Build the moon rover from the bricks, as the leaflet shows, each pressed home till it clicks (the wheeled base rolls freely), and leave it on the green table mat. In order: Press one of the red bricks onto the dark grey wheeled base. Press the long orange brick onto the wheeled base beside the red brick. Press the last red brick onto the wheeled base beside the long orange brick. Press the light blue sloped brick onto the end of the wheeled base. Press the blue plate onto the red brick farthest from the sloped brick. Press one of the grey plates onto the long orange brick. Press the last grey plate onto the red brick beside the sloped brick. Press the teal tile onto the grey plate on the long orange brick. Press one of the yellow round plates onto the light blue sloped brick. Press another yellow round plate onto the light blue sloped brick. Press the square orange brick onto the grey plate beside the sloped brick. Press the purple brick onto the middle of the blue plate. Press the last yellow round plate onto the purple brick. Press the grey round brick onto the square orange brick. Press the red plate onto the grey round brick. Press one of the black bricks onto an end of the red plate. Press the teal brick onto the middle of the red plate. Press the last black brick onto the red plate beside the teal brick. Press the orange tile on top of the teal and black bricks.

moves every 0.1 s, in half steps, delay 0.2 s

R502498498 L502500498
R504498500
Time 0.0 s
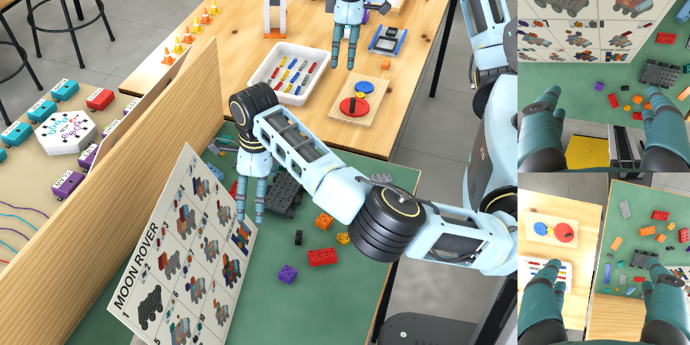C545 R542687539500600500478500403112t519434631i519566631m481566631r481434631e614648561 L489708443500600500522500597112t519566631i519434631m481434631r481566631e539665386

R511498505498500500500
R520496516494498501500
R535494528488494501500e534516520 L504498500
R550494537482490504500e549526529
R563496541476486505500e564538537
R573502540469480507500e571556545
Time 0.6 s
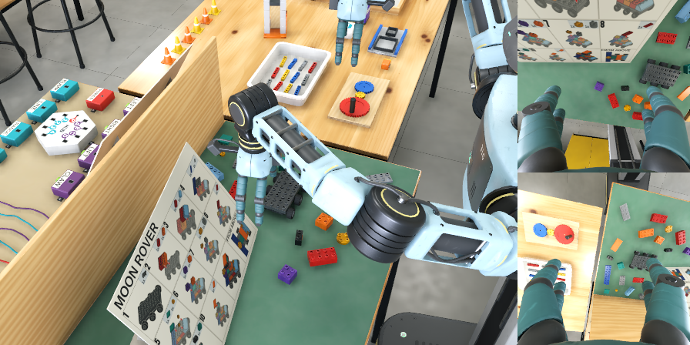C545 R545686542500600496480496402112t519434631i519566631m481566631r481434631e617649563 L489708443500600500522500597112t519566631i519434631m481434631r481566631e539665386

R580512535463470510500e574574548
R585520521455460513500e572596550
R583530501450448518500e562614548
R576536478444434524500e543634544
R567538450441418533500e518650536
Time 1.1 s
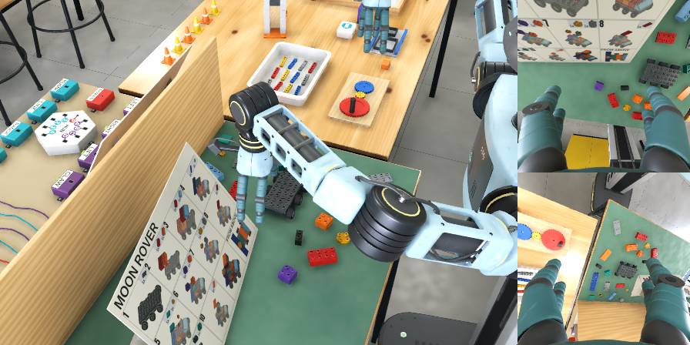C545 R561688549495595470500470405112t519434631i519566631m481566631r481434631e633662572 L489708443500600500522500597112t519566631i519434631m481434631r481566631e539665386

R552536428440402543500e485658526 Le498504502
R525532415444390558500e447654514
R488530409450386572500e416636501
R451530403459388583500e384610489
R428524389467390588500e359582477
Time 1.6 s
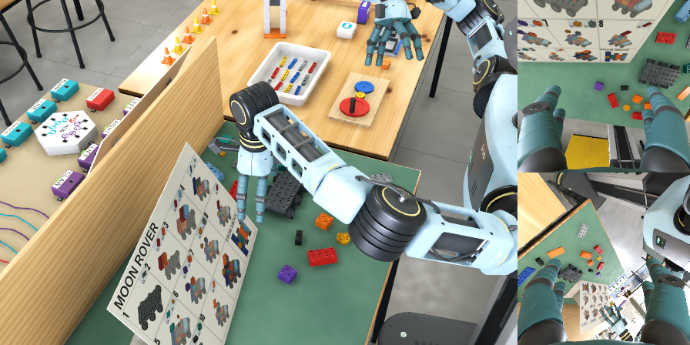C545 R571696536504572430572450452112t519434631i519566631m481566631r481434631e632700580 L489708443500600500522500597112t519566631i519434631m481434631r481566631e539665386

R417514370476388591500e341548465
R423504349484386592500e336514454
R438500336492384589500e339480443
R457500330501386586500e348454432
R474504336509390580500e365430428
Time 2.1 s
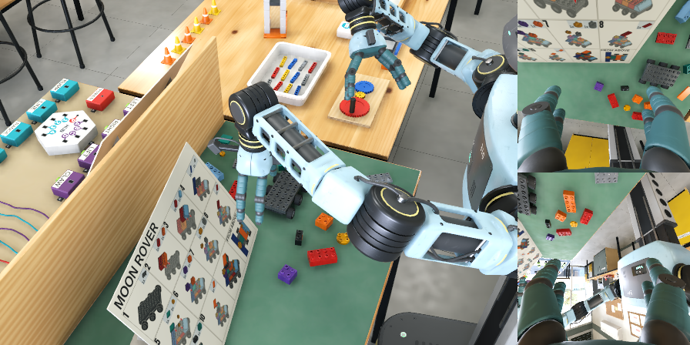C545 R557699513520565427597499525112t519434631i519566631m481566631r481434631e606710575 L489708443500600500522500597112t519566631i519434631m481434631r481566631e539665386

R488510350518396570500e385416424
R498518369524410556500e405404422 Le498502504
R509524394532432539500e425404422
R517528420540460518500e448410433
R520530445543486505500e463422440
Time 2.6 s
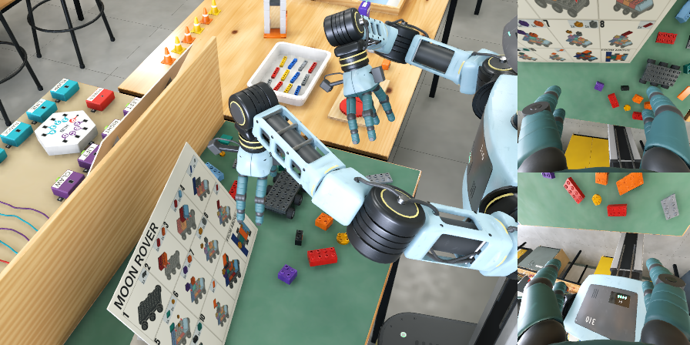C545 R553703480530586459538529588112t519434631i519566631m481566631r481434631e575693556 L489708443500600500522500597112t519566631i519434631m481434631r481566631e539665386

R520526466542504497500e477434452
R516522480536512496500e486450463
R511514489526512497500e493464477
R508508495514510498500
hold
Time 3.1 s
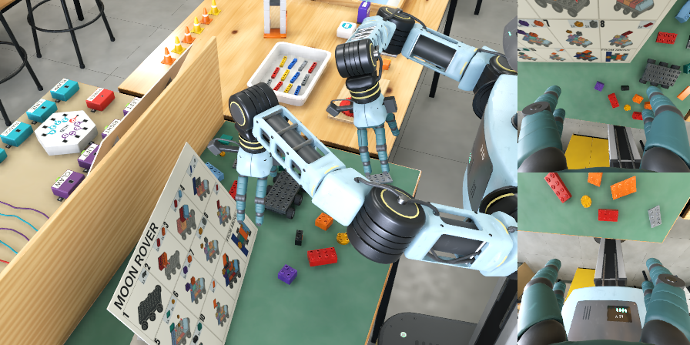C545 R556708472532594486535503594112t519434631i519566631m481566631r481434631e570679546 L489708443500600500522500597112t519566631i519434631m481434631r481566631e539665386

R504500500502502500500
hold
hold
hold
hold
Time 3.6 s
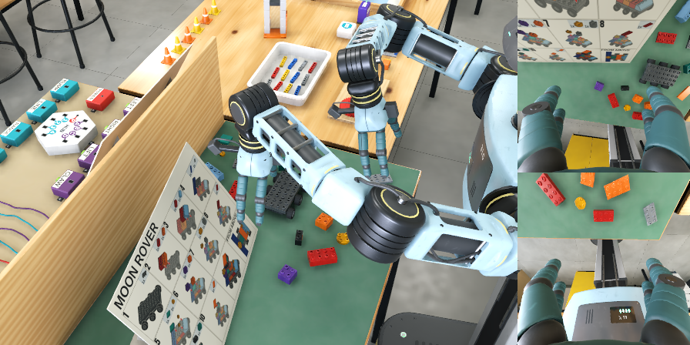C545 R556709472532594488537500593112t519434631i519566631m481566631r481434631e570678545 L489708443500600500522500597112t519566631i519434631m481434631r481566631e539665386

hold
R504498502
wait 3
R504526500t500504500i500495500m500495500r500505500
R504554500t500512500i500488500m500488500r500512500
R504594500t500512500
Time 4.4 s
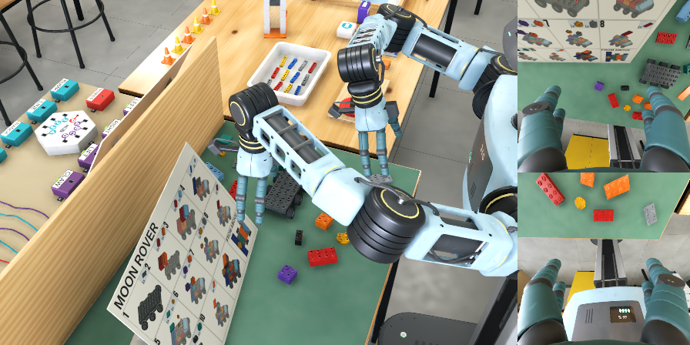C545 R556709472532594487537500593112t519435631i519565631m481565631r481435631e570678545 L489708443500600500522500597112t519566631i519434631m481434631r481566631e539665386

R502618502t500504501i500497501m500497501r500503501
R502636502t500510501i500484502m500484502r500516502
R504640502t500502500i500496500m500496500r500504500
R504638500t500512501i500481501m500481501r500519501
R506630499t500498499i500503498m500504498r500497498
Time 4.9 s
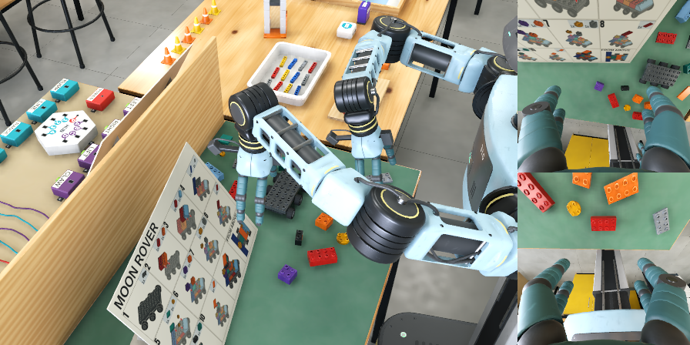C545 R556733472532594488537500593082t519450632i519549633m481549633r481451633e569690548 L489708443500600500522500597112t519566631i519434631m481434631r481566631e539665386

R504606500t500506500i500492500m500492500r500508500
R504578500t500495498i500509498m500509498r500491498
R502544502t500496499
R502520502
hold
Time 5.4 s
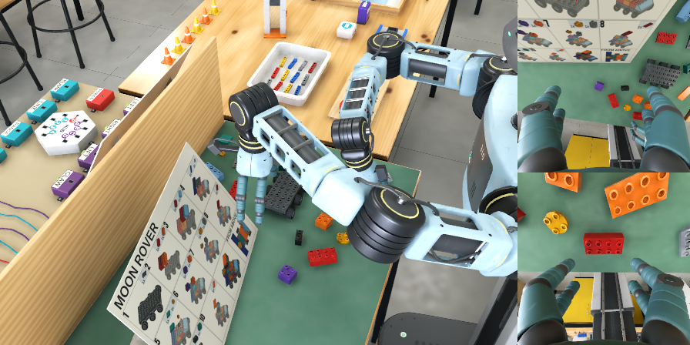C545 R557754472532594488537500593082t519450631i519548632m481549632r481452632e570700548 L489708443500600500522500597112t519566631i519434631m481434631r481566631e539665386

R502500500m500501500
hold
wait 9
R500510500t500505500i500495500m500496500r500505500
R498522502
R496530502t500505500i500495500m500496500r500505500
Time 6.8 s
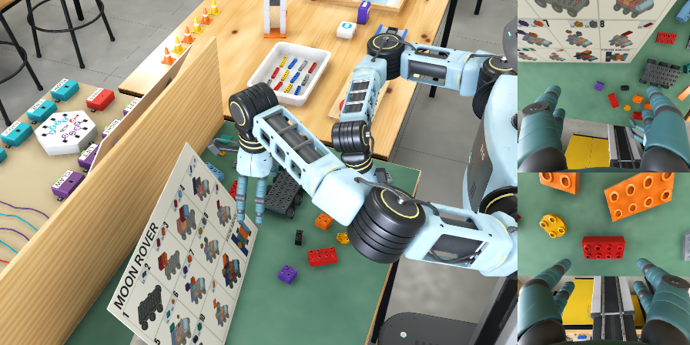C545 R557755472532594487537500593086t519449631i519551631m481551631r481448631e570700549 L489708443500600500522500597112t519566631i519434631m481434631r481566631e539665386

R498532502t500501500i500499500m500499500r500501500
R500528502t500507500i500489500m500489500r500511500
R502524502t500501500i500498500m500497500r500502500e500506498
Rt500507500i500490500m500490500r500510500
R502506500t500498500i500503500m500502500r500497500
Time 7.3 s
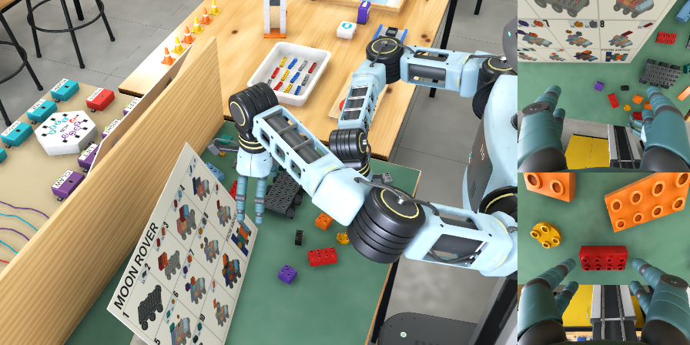C545 R556761472532594487537500593072t519456631i519544631m481544631r481456631e570702548 L489708443500600500522500597112t519566631i519434631m481434631r481566631e539665386

hold
hold
Rt500506500i500493500m500494500r500507500
Rt500512500i500488500m500489500r500512500
hold
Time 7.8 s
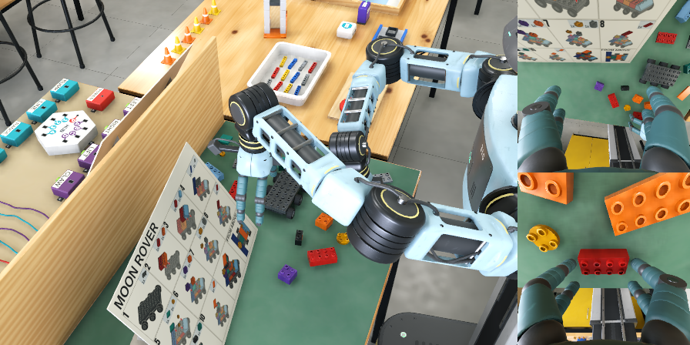C545 R556763472532594487537500593073t519455631i519545631m481544631r481455631e570703548 L489708443500600500522500597112t519566631i519434631m481434631r481566631e539665386

Rt500508500i500493500m500489500r500512500
Rt500498500i500501500m500488500r500512500
Rm500488500r500512500
Rt500501499i500499499m500497499r500502499
Rt500512498i500483498m500488496r500512496
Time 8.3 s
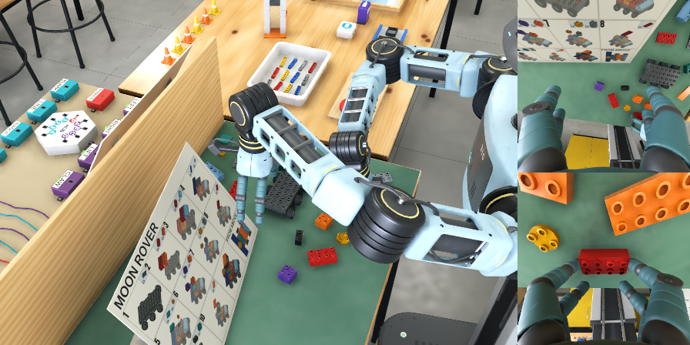C545 R556763472532594487537500593061t519462632i519540631m481528632r481473631e570703548 L489708443500600500522500597112t519566631i519434631m481434631r481566631e539665386

Rt500523496i500468493m500476490r500524490
Rt500528493i500459487m500468484r500532484
Ri500459487m500476488r500524488
Rt500529492i500456485m500486493r500514493
hold
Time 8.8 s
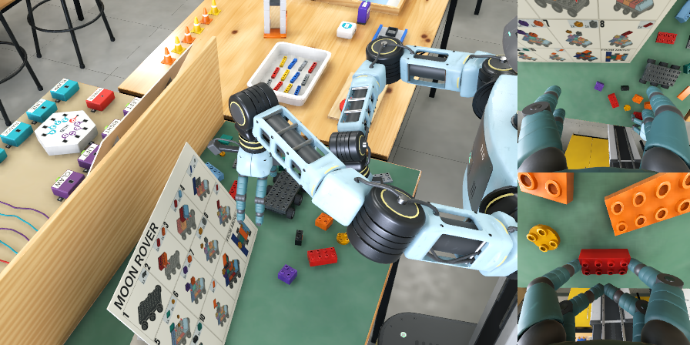C545 R556763472532594487537500593057t519465630i519538631m481506625r481495624e570703548 L489708443500600500522500597112t519566631i519434631m481434631r481566631e539665386

Ri500457485
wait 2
R502476500
R498452502500498500500
R485432514500484500500
R469428528500466500500
R445444548500440500500
R426464562500422500500
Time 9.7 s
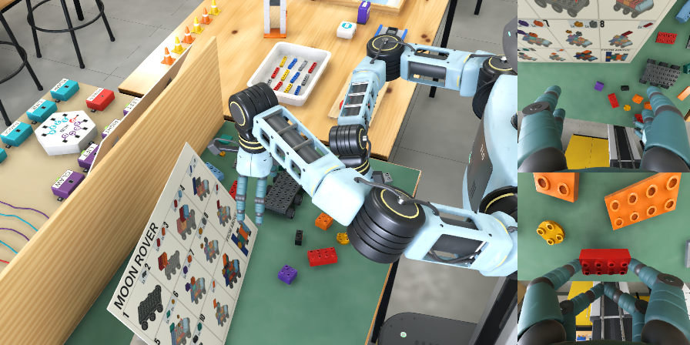C545 R555757473532594488535500594057t519465630i519538631m481506625r481495625e570700548 L489708443500600500522500597112t519566631i519434631m481434631r481566631e539665386

R413482572500410498500
R408488574500406500500e480470466
R406488577500404500500e480456462
R406488577500402502500e484442464
R404488577502402502500e486452463
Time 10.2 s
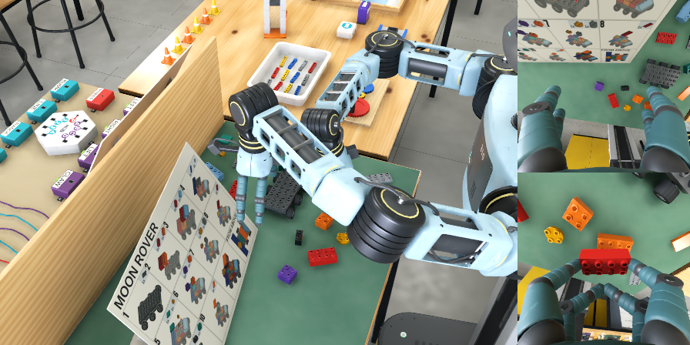C545 R538748487534594507477501597057t519465630i519538631m481506625r481495625e566693543 L489708443500600500522500597112t519566631i519434631m481434631r481566631e539665386

R402488575502404504500
R403496573502408504500
R413508566500414504500
R439524547500438502500
R467536528502464502500
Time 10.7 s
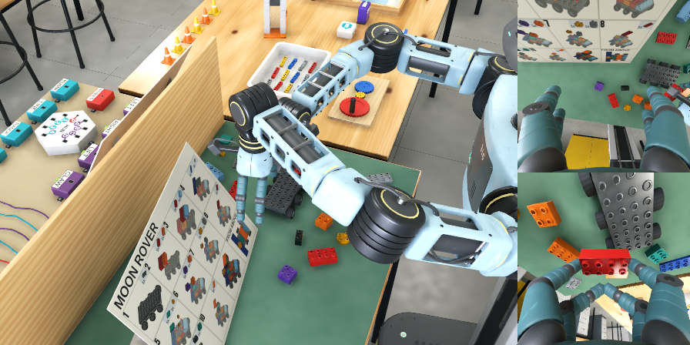C545 R517747503522594526420501561057t519465630i519538631m481506625r481495625e564687537 L489708443500600500522500597112t519566631i519434631m481434631r481566631e539665386

R487532509
hold
R502506500500498502500
hold
hold
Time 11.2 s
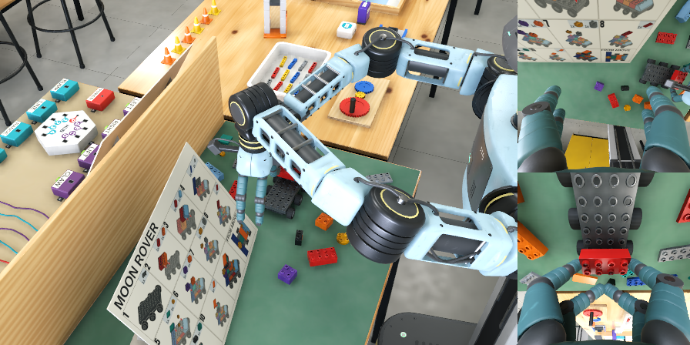C545 R511752507515594531409501542057t519465630i519538631m481506625r481495625e563689536 L489708443500600500522500597112t519566631i519434631m481434631r481566631e539665386

hold
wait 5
R504502504502502502500
R505504506
R505504506
R504502504
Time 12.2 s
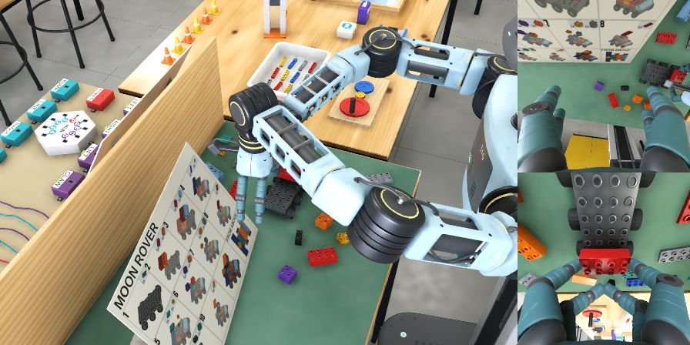C545 R511752507515594531409500542057t519465630i519538631m481506625r481495625e563689536 L489708443500600500522500597112t519566631i519434631m481434631r481566631e539665386

R504502502
R502504502
R502504500
R502506500
R504506500
